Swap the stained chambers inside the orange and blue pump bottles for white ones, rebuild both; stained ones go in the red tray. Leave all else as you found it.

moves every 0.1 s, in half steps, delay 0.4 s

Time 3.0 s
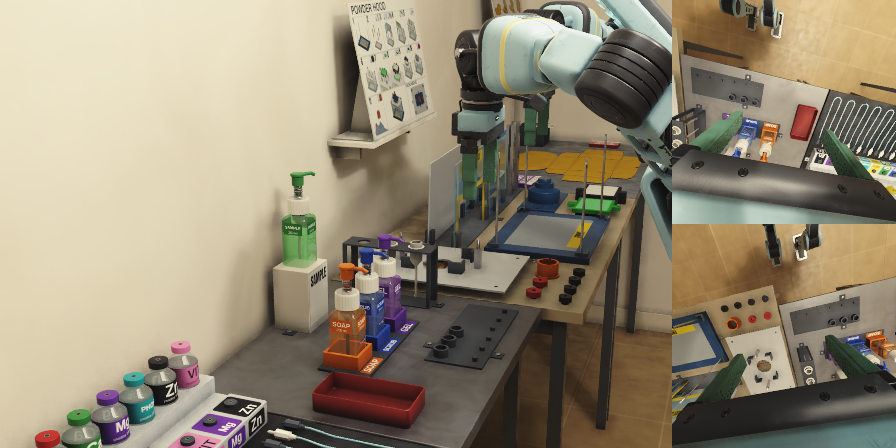C516 R599586691499600500460500408110e653546745 L557589598500600500460500408110e590536529

hold
B501501500
B503505500
B506511500
B510516500
B513521500
B516525501
B518529501
B520532501
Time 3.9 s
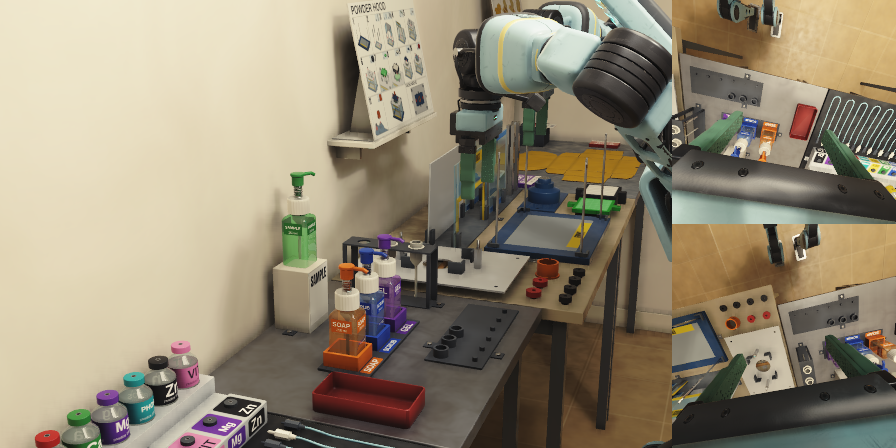C516 R598586690499600500460500408110e651546743 L555589597500600500460500408110e588536528

B522535500
B522536500
B523537500
B523537501
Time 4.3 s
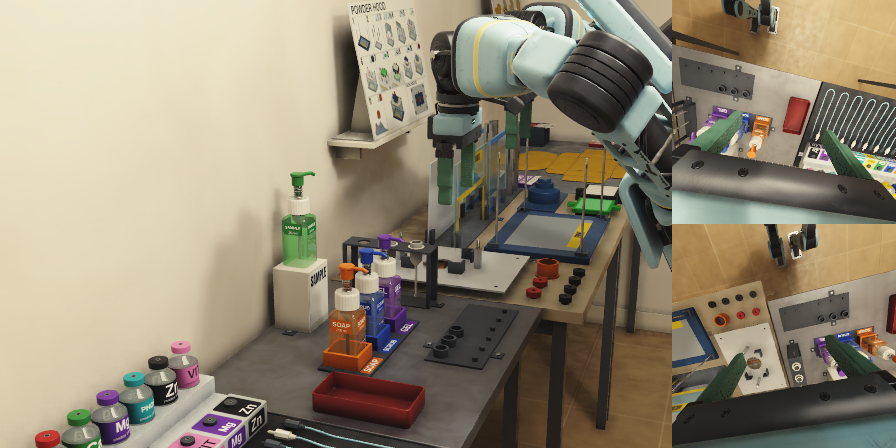C516 R587586682499600500460500408110e641546736 L545589590500600500461500408110e579536521

B523536501
B521535501
B520533500
B518529500
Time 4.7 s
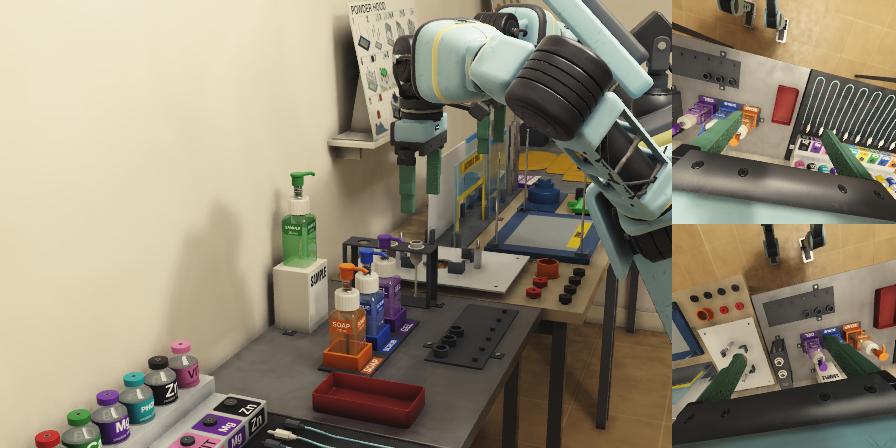C516 R572586672499600500460500408110e626546726 L530589579500600500461500408110e564536510

B516525500
B513522501
B510517501
B507512500
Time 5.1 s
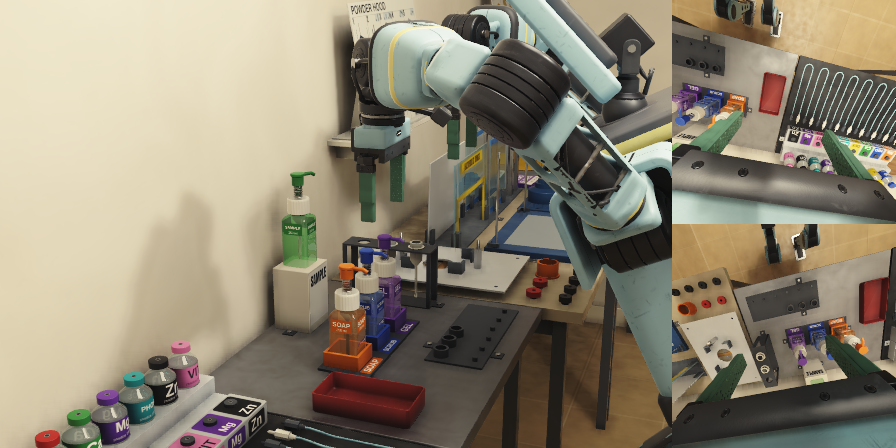C516 R557586661499600500460500408110e611546716 L515589569500600500461500408110e549536500

B504506500
hold
hold
hold
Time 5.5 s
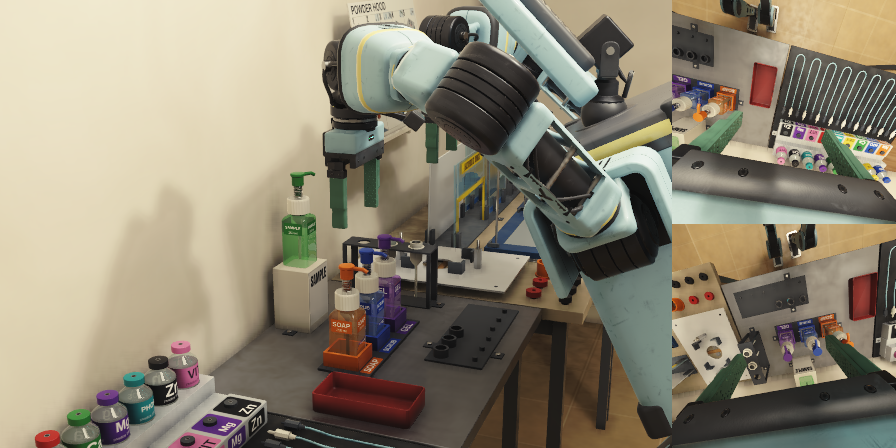C516 R548586655500600501460500408110e601546709 L506589562501600500461500408110e540536493

hold
hold
hold
hold
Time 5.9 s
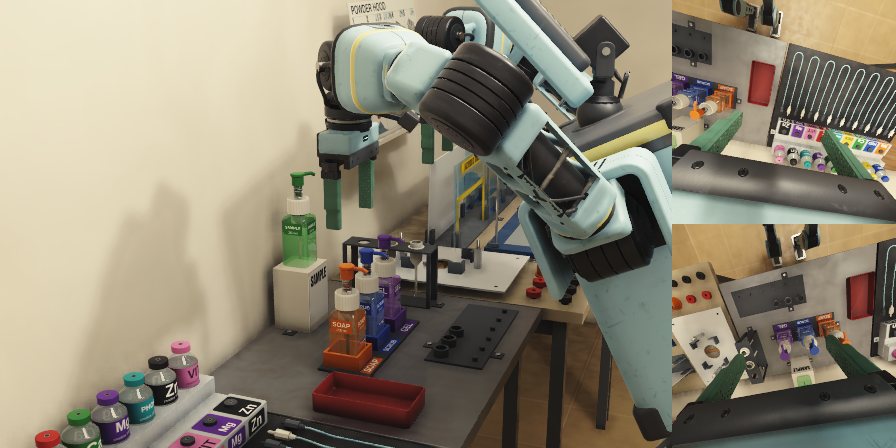C516 R547586654499600500460500408110e600546708 L505589561500600500461500408110e539536492

R500508509 L500500500500500500491
R496518521 L500500500500500500482
R493536541
R491552558 L500500500500500500488
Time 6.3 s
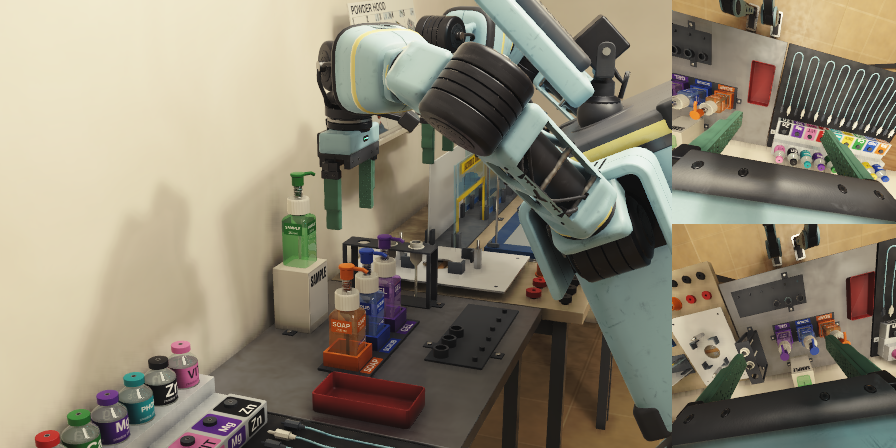C516 R547586654499600500460500408110e600546708 L505589561500600500461500408110e539536492

R491564572
R490568578e531540537 L500500500500500500491
R490568580e528542534
R490568580500502500496e525544530 L500500500500500500491
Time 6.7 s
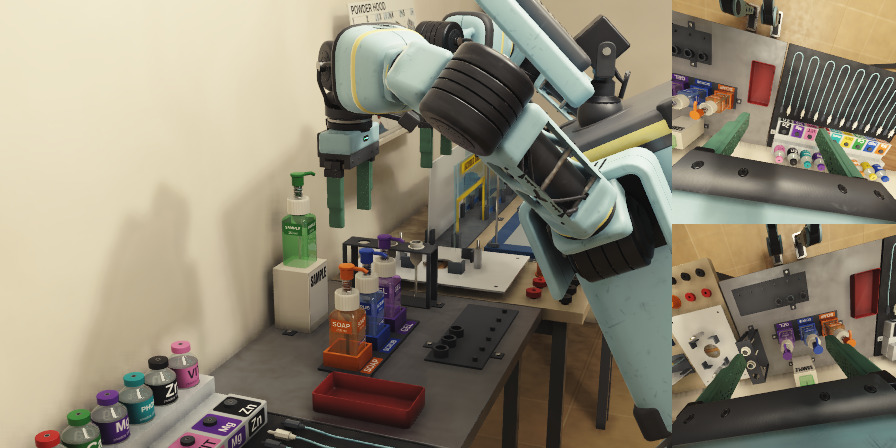C516 R546590658499600500460500408110e601549711 L505589561500600500461500408092e539536492

R490572580e524546528
R490570578500500500481e526540524
R493568572
R498564568500500500474
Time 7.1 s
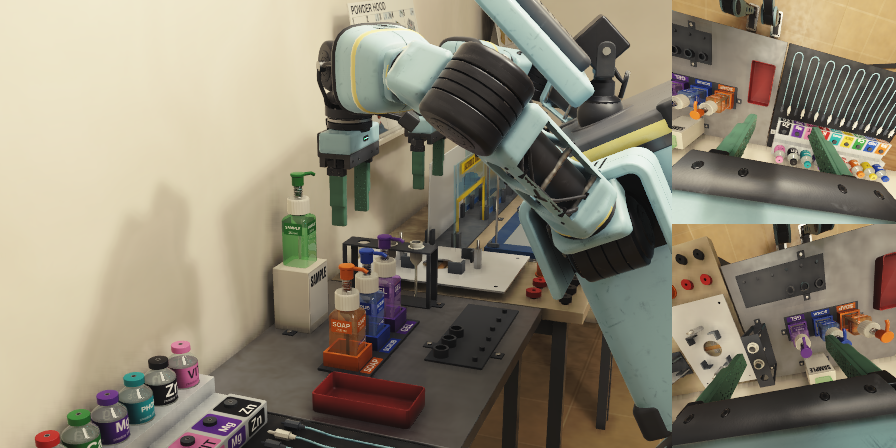C516 R544604674499600500460500408110e606558719 L505589561500600500461500408073e539536492

R500556554
R500548545500500500476
R501542538
R502538532502500501491
